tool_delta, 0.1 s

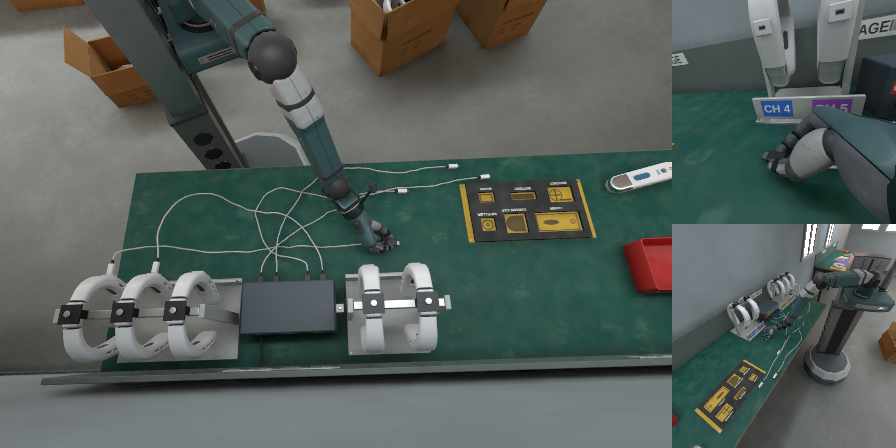R 126 980 286, 75 66 -6, -8 0 -100, 4, tips 16 33 125, 15 60 126, 6 43 72. Base. Camera 989, -3 94 33, 100 3 0

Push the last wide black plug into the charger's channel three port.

R496498503501499501496t501520493i504479491m500500497 B500500500
